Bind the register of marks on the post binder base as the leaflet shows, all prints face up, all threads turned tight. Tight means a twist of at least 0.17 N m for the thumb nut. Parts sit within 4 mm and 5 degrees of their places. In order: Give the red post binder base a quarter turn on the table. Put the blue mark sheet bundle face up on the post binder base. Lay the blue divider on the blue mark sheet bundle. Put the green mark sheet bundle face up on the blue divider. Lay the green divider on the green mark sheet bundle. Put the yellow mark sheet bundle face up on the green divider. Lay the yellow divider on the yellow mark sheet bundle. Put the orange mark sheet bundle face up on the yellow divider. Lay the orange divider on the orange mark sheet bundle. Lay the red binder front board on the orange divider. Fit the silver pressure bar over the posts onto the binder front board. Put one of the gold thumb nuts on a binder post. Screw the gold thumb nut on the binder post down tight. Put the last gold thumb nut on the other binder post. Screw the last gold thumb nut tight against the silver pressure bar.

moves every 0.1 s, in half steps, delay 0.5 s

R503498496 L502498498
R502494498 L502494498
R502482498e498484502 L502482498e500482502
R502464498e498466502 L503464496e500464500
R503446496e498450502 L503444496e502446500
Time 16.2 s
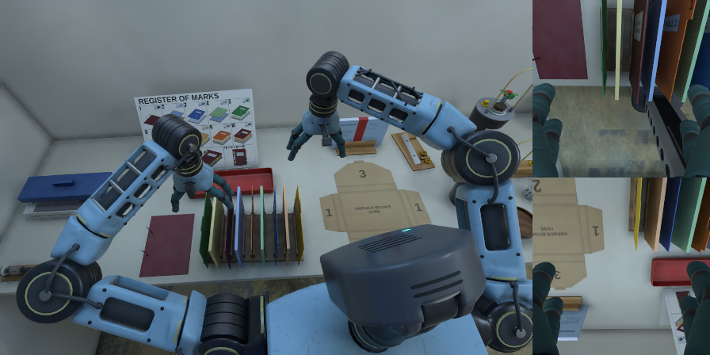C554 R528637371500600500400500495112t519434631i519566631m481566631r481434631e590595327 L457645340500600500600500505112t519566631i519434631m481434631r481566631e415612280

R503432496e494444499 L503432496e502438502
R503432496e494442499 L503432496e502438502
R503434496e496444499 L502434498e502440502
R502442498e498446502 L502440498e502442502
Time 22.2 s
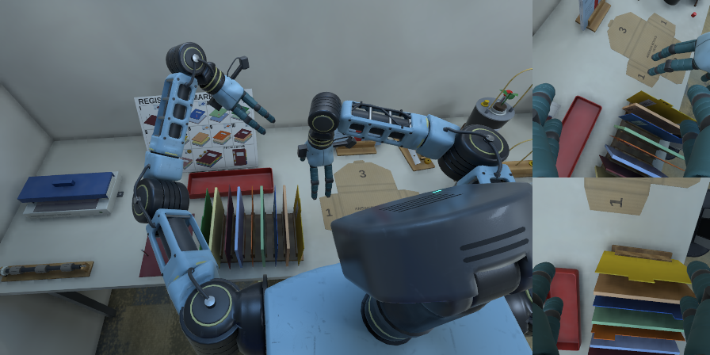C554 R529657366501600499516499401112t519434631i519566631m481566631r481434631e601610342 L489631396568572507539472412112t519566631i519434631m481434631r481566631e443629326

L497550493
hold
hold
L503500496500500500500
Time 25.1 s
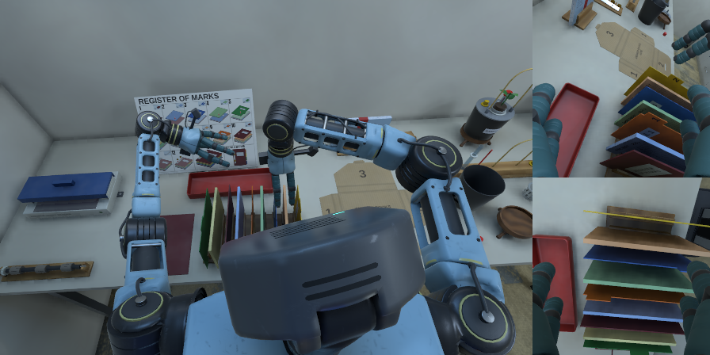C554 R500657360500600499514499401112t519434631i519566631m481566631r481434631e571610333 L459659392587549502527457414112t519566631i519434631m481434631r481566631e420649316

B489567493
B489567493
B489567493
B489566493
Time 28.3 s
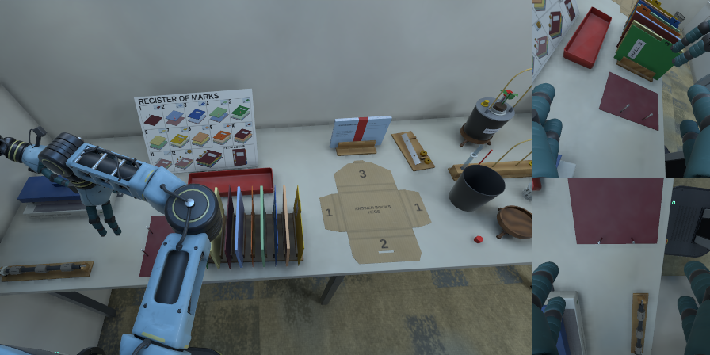C554 R396661342501600499505499400098t519443632i519558632m481558632r481442632e465612310 L358659377587549495519457412112t519566631i519434631m481434631r481566631e313649305

R500594502502504500500t500512500i500489500m500489500r500511500
R500590502t500512500i500489500m500489500r500511500
R502586500t500506500i500489500m500489500r500511500
R502580500502502500500t500505500i500494500m500494500r500506500
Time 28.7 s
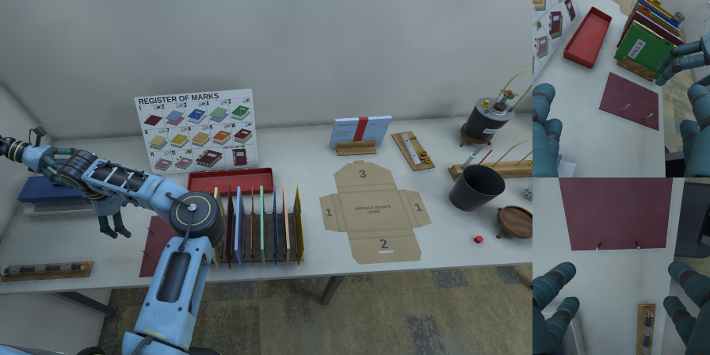C554 R396676343500600499502499400074t519456631i519546631m481546631r481454631e465619310 L358659377587549495519457412112t519566631i519434631m481434631r481566631e313649305

R502572498t500504500i500495500m500495500r500505500
R502550498t500503499i500495499m500495499r500505499
R501526496t500510497i500484496m500484496r500516496
Rt500504499i500495499m500494499r500506499
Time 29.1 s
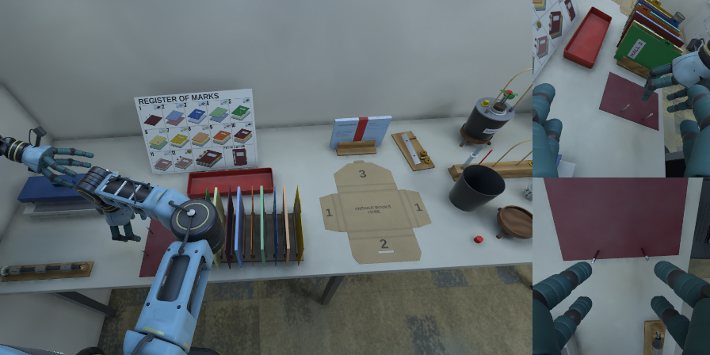C554 R396692344500600500501500400048t519469631i519534631m481534631r481466631e463626309 L358659377587549495519457412112t519566631i519434631m481434631r481566631e313649305

Rt500499501i500501501m500501501r500499501
R502500498
Ri500504501m500505501r500495501
R500510498
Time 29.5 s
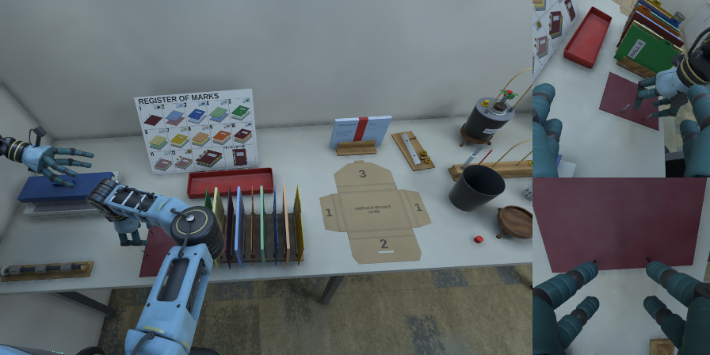C554 R396701344500600500500500400036t519474630i519526631m481526631r481474631e462630309 L358659377587549495519457412112t519566631i519434631m481434631r481566631e313649305

R498532498500500502500
R498550498
R500560498
R500560500
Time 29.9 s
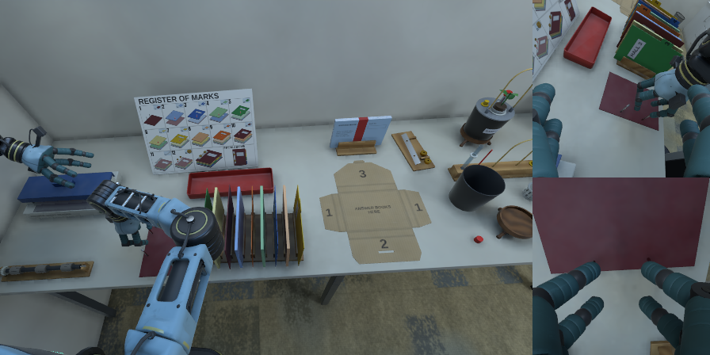C554 R396702344500600500500500400036t519474631i519526631m481526631r481474631e462631309 L358659377587549495519457412112t519566631i519434631m481434631r481566631e313649305

R500560498500500500500e480524496
R500548498500508500500
R503530496500522500500
R500512502500534500500
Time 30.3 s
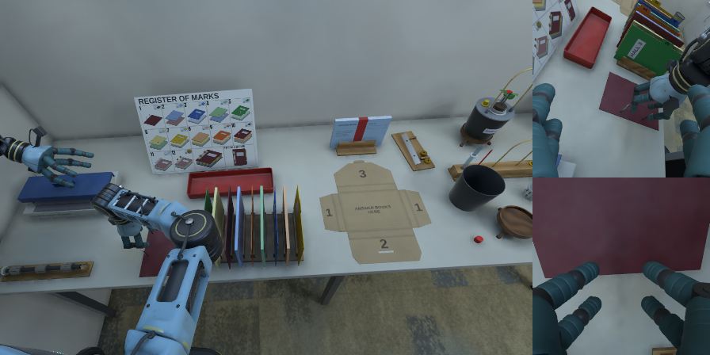C554 R395708344500600500500500400037t519473631i519527631m481527631r481473631e460634308 L358659377587549495519457412112t519566631i519434631m481434631r481566631e313649305

R494502509502542500500
R489500516502544500500
R488498520500546500500
R489500522500546500500
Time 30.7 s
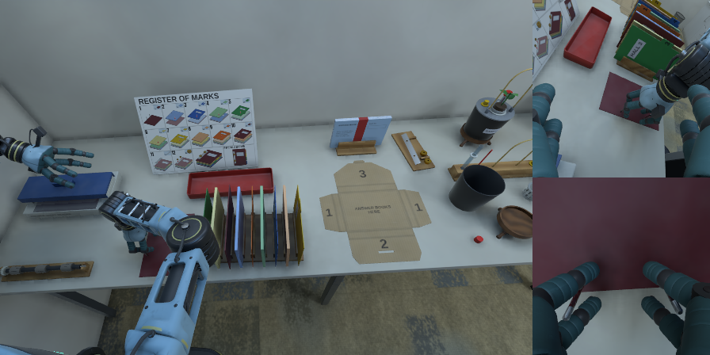C554 R395717345500600499496499400037t519473631i519527631m481527631r481473631e458638307 L358659377587549495519457412112t519566631i519434631m481434631r481566631e313650305

R491498525500546500500
R495498525502544500500i500501500
R499498524502544500500
R503500523502544500500
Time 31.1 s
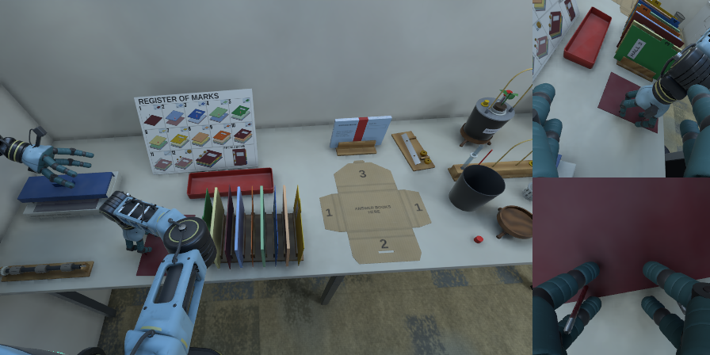C554 R394717347500600500472500404037t519473631i519527631m481527631r481473631e455639307 L358659377587549495519457412112t519566631i519434631m481434631r481566631e313650305

R505498524500546500500
R508498522500546500500
R510498520500546500500
R512500519502546500500
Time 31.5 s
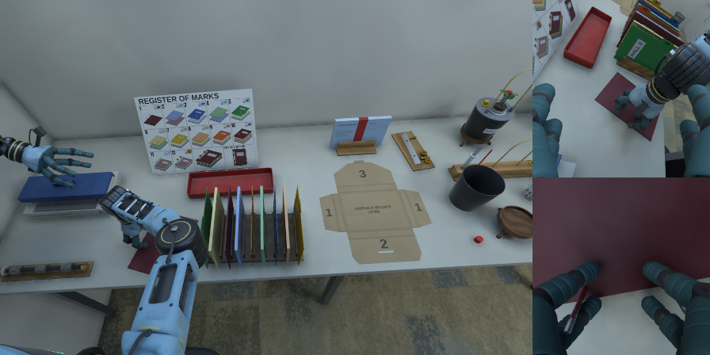C554 R392717351500600500449500414038t519473631i519527631m481527631r481473631e451639307 L358659377587549495519457412112t519566631i519434631m481434631r481566631e313650305

R517498518502546500500e491496502
R517498516502546500500
R520498514500544500500
R520500512500544500500
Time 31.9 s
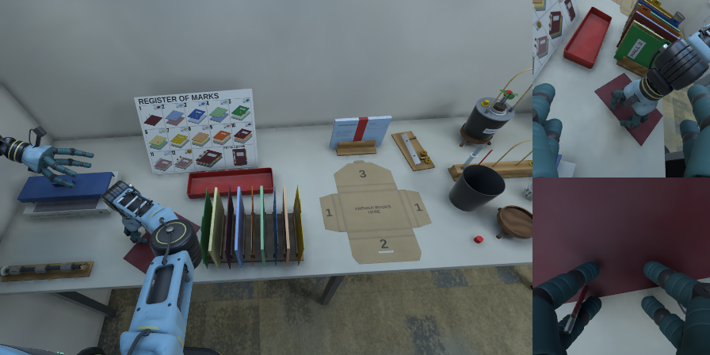C554 R393717355500600500429499430038t519473631i519527631m481527631r481473631e448640307 L358659377587549495519457412112t519566631i519434631m481434631r481566631e313650305

R522498511500544500500
R522498511500546500500
R525498509500546500500i500499500
R525500507500546500500
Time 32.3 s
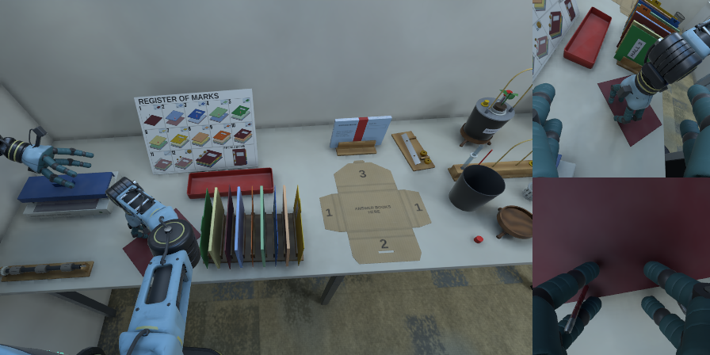C554 R395717359500600500413500450038t519473631i519528631m481527631r481473631e448639307 L358659377587549495519457412112t519566631i519434631m481434631r481566631e313649305

R526498503502544500500
R524498501502544500500
R525498499500546500500
R525498499500546500500
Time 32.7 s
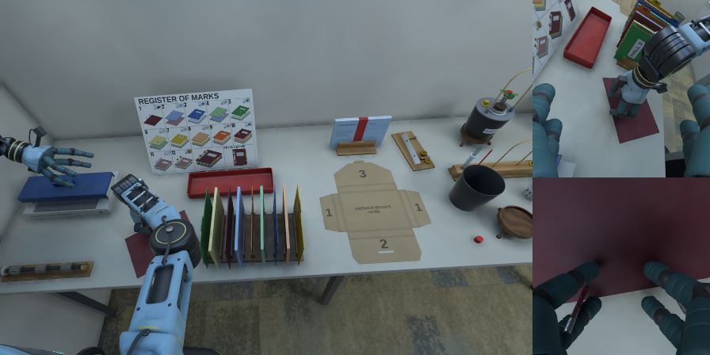C554 R398717361500600500404500474038t519473631i519528631m481527631r481473631e449640307 L358659377587549495519457412112t519566631i519434631m481434631r481566631e313649305

R525498497500546500500e518496502
R523498497500538500500
hold
hold
